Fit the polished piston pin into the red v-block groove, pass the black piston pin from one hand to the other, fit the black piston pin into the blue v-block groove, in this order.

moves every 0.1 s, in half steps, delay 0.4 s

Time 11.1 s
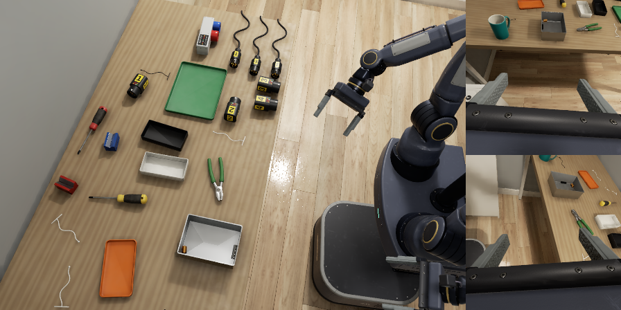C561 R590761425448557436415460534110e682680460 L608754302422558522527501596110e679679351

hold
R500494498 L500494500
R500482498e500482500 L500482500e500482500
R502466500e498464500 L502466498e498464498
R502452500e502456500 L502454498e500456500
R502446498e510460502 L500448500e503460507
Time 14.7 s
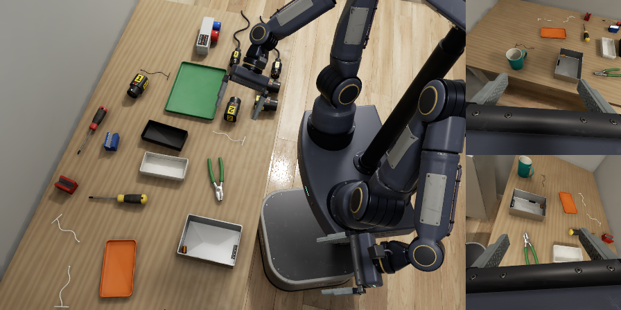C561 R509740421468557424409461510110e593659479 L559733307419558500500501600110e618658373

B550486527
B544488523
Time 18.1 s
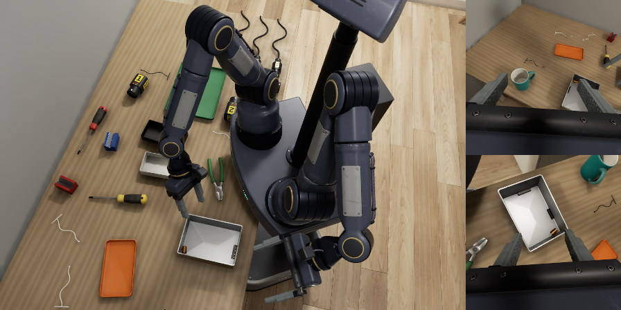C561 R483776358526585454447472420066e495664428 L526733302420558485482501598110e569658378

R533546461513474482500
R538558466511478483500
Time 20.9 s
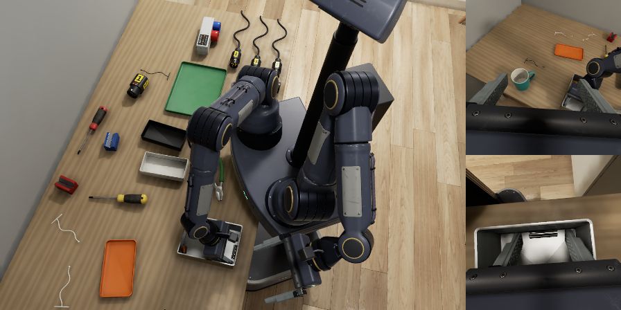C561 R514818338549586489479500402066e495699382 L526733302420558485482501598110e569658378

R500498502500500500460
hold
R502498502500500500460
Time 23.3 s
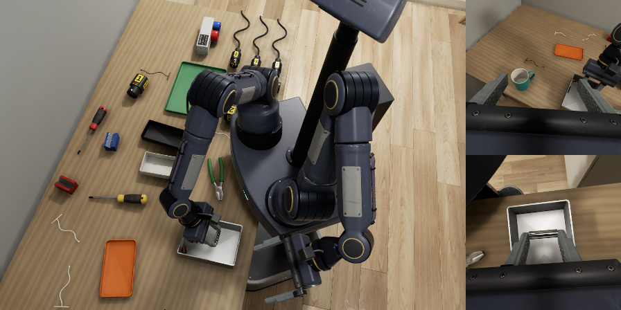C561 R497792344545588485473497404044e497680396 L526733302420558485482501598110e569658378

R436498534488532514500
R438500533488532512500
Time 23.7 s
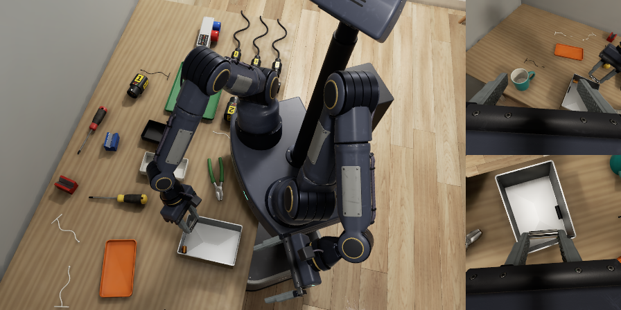C561 R479788352530591470454486412044e493674407 L526733302420558485482501598110e569658378

R434498534485534506500
R432498536485534504500
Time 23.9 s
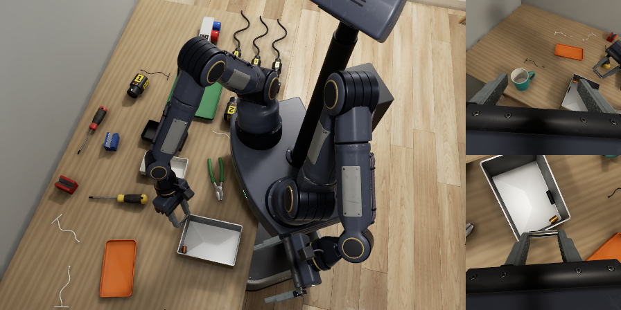C561 R472788355521590463445480419044e490673412 L526733302420558485482501598110e569658378

R430498535484534501500
R427500537484534499500e458518562
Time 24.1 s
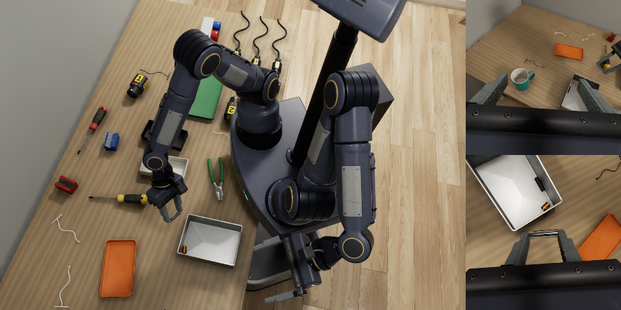C561 R464789359513589456436474428044e487672418 L526733302420558485482501598110e569658378

R427500539484532497500
R425498539485532496500
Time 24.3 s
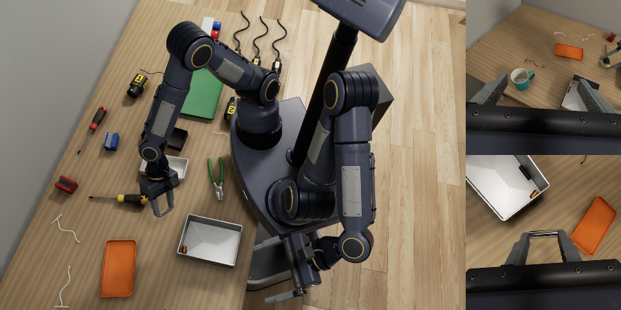C561 R457789362505586450428468439044e483672424 L526733302420558485482501598110e569658378

R423498536485532494500
R421498538485532492500
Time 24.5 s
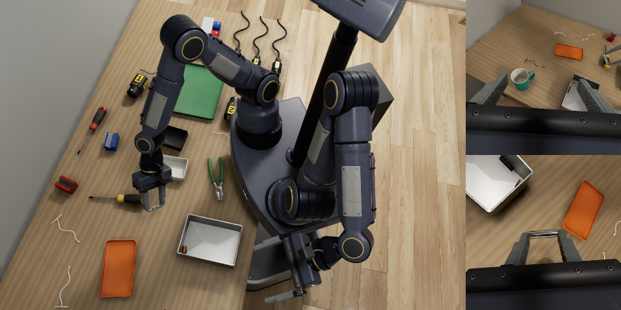C561 R449789366497583445420465451044e478674432 L526733302420558485482501598110e569658378

R419500540485532490500
R421500540486532488500
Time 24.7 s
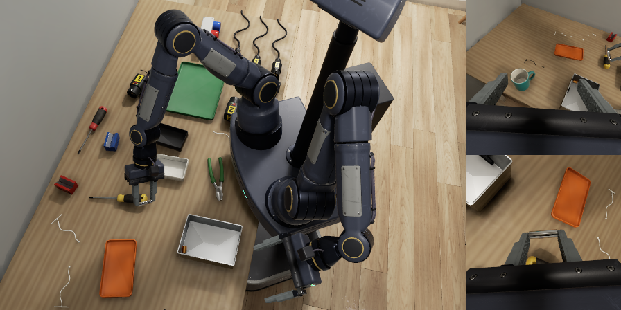C561 R441789370491580441415463463044e473676438 L526733302420558485482501598110e569658378

R418498542488532486500
R418498542488530484500
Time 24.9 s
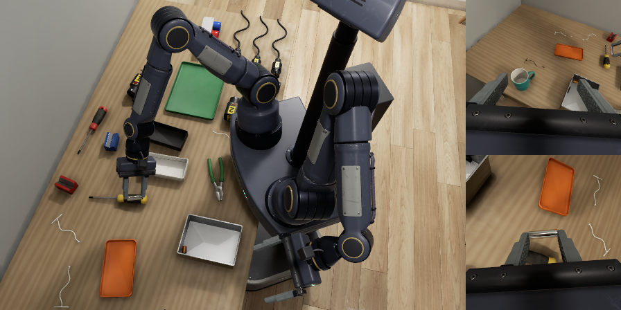C561 R432789374486577438410464476044e470679443 L526733303420558485482501598110e569658378

R418498542491530482500
R414498541491530480500
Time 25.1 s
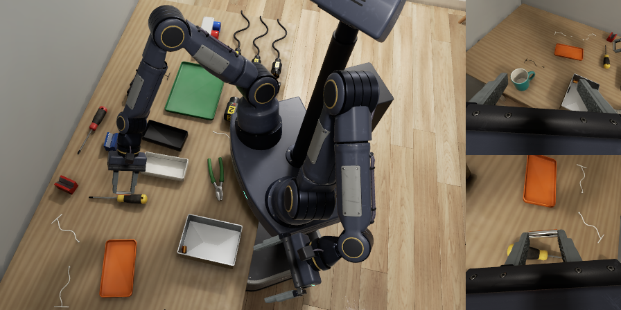C561 R423789379481574436406467489044e468681446 L526733303420558485482501598110e569658378

R412498541493528481500
R408500546495528481500
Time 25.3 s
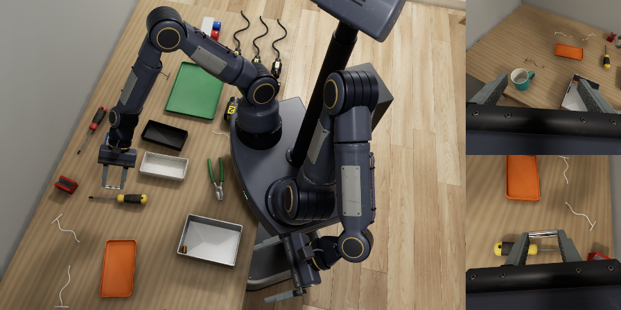C561 R414789383477572435404472502044e466683447 L526733303420558485482501598110e569658378

R406504546499524484500
R406512542498518486500
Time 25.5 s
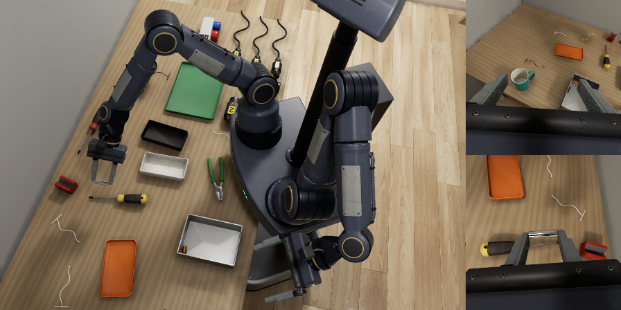C561 R404789388475572435403479514044e464686446 L526733303420558485482501598110e569658378

R421532524500512490500
R440550509501510494500
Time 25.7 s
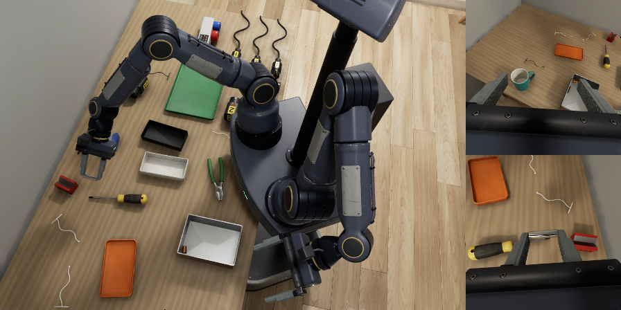C561 R395789392474572435404488525044e461689444 L526733303420558485482501598110e569658378

R466546497
R487532492
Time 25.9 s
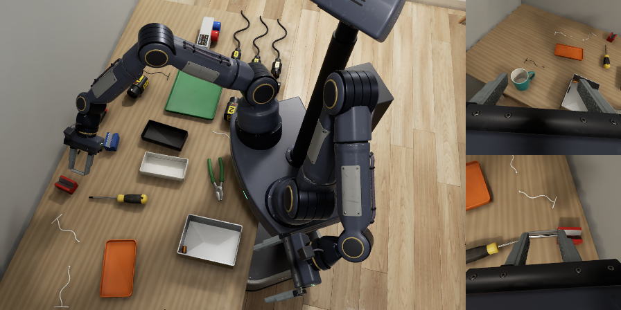C561 R384790397473573437406494534044e458695442 L526733303420558485482501598110e569658378

R497516493
R501504496
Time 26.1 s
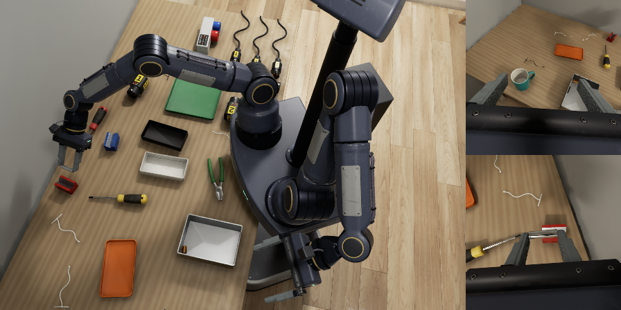C561 R375793400474574438407499538044e453703440 L526733303420558485482501598110e569658378

hold
hold
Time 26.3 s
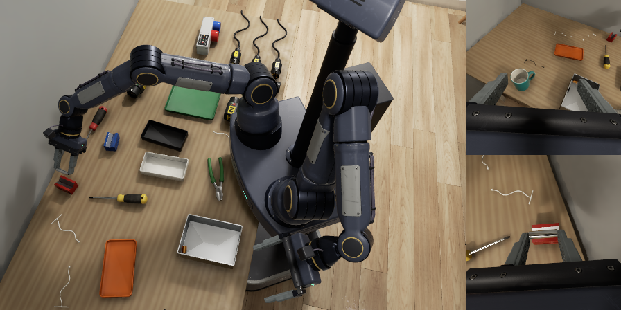C561 R370799400473575439408500540044e451710439 L526733303420558485482501598110e569658378

hold
hold
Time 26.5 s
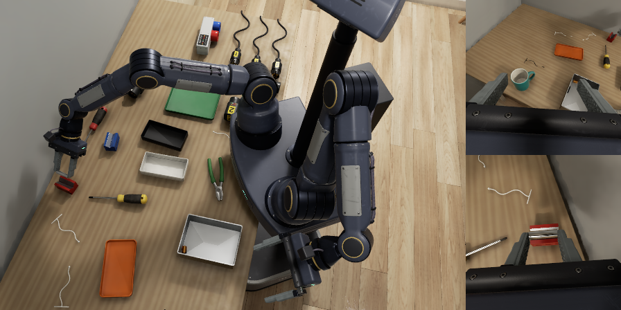C561 R370801399473575439408500540044e450712439 L526733303420558485482501598110e569658378

hold
hold
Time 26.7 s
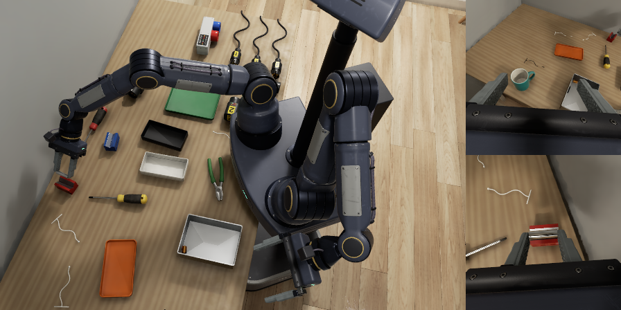C561 R370801399473575439409500540044e450712439 L526733303420558485482501598110e569658378

hold
R501506496
R499516492
R498528489
R496532489
R496530489498500500500
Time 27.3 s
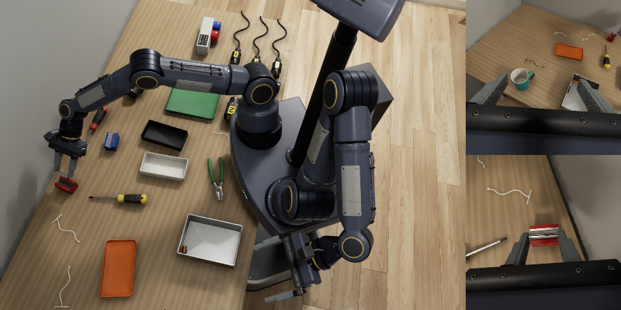C561 R370801399473575439409500540044e450712439 L526733303420558485482501598110e569658378

R497522491
R499514494
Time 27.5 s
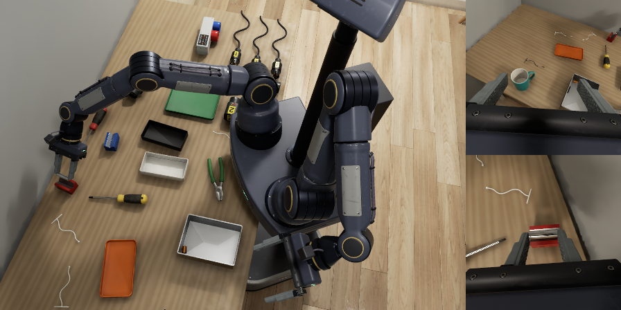C561 R369804398473575439408500540044e449714438 L526733303420558485482501598110e569658378

R501508496
R500506498
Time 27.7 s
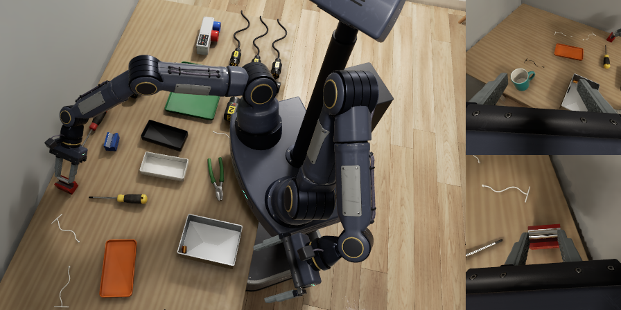C561 R369808397473575439408500540044e449718438 L526733303420558485482501598110e569658378

hold
R502500500
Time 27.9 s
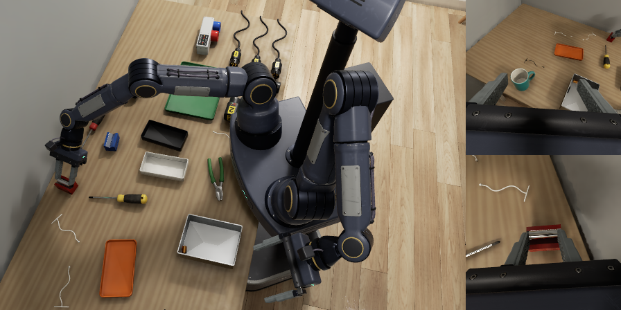C561 R368810396473574439408500540044e448721437 L526733303420558485482501598110e569658378

hold
hold
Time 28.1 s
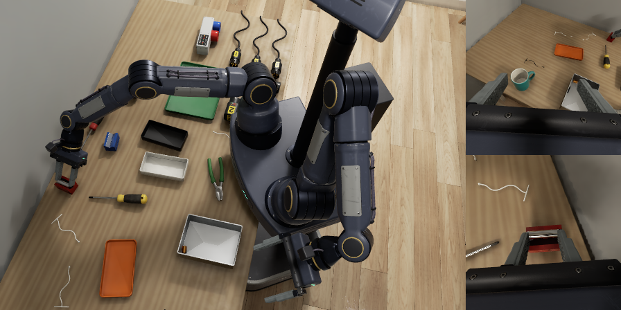C561 R368811395473574439408500540044e448722437 L526733303420558485482501598110e569658378

R502498500500500500515
hold
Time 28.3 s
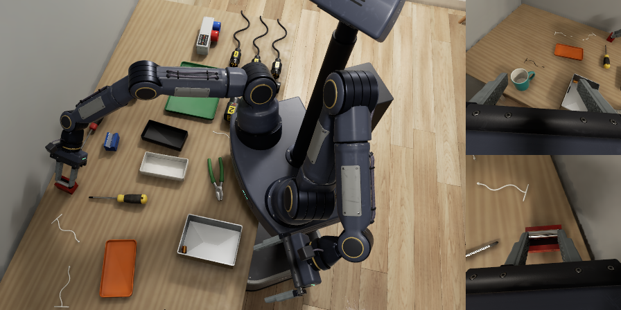C561 R368812395473574439408500540044e448722437 L526733303420558485482501598110e569658378

hold
hold
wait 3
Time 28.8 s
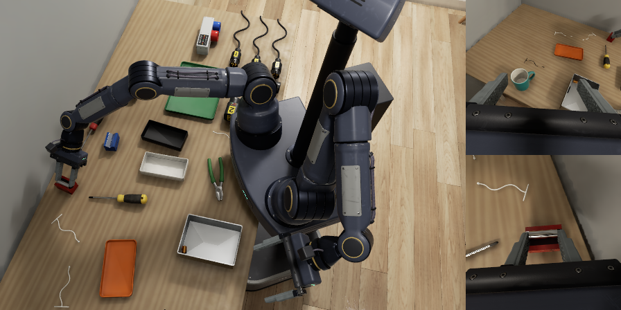C561 R368812395473574439408500540044e448723437 L526733303420558485482501598110e569658378

hold
R502494500
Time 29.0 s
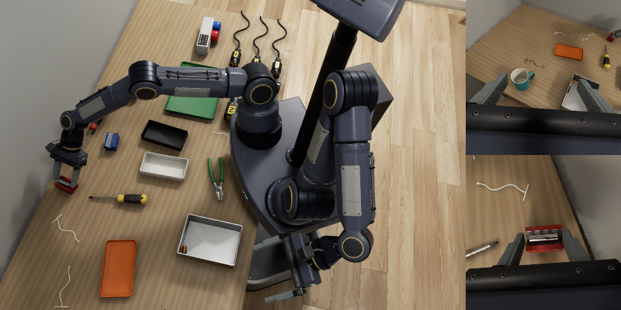C561 R368812395473574439408500540059e448723437 L526733303420558485482501598110e569658378

R504486503
R507470509
R512452516e514454502
R525430518e520430503
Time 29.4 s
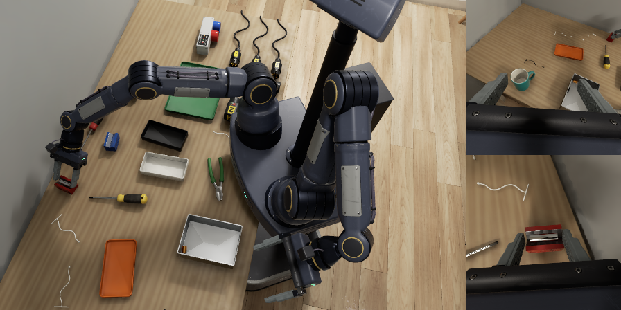C561 R368811395473574439408500540059e448723437 L526733303420558485482501598110e569658378

R542416515
R567426501502500502500
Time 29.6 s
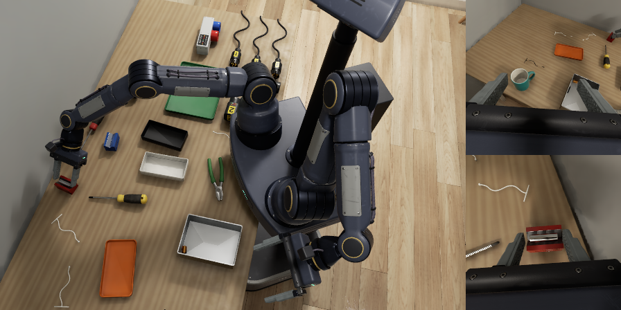C561 R368810396473574439408500540059e448721437 L526733303420558485482501598110e569658378

R590446480502498502500
R603464464502496502500
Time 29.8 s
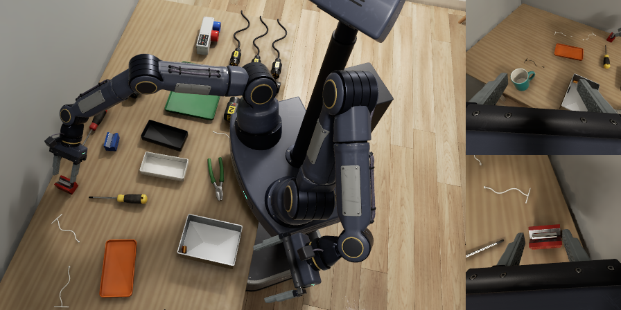C561 R370804398473574439409500540059e449717438 L526733303420558485482501598110e569658378

R602478459502496502500
R605488454504496501500
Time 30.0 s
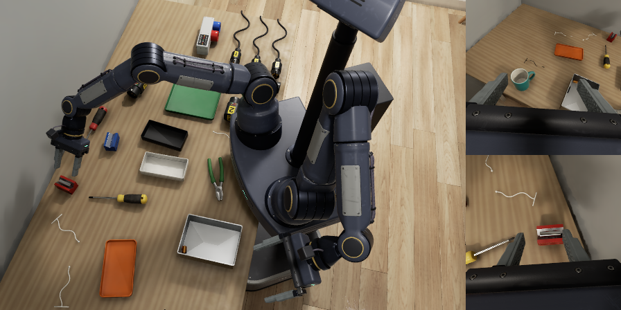C561 R375795399472574439409500541059e452706439 L526733303420558485482501598110e569658378

R605494454506494501500
R605496454506494501500
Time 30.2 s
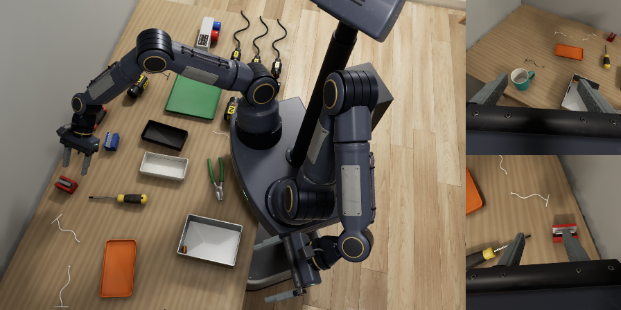C561 R385790396472574439408498540059e458695440 L526733303420558485482501598110e569658378

R605496454506494499500
R601498453506494499500e530472493
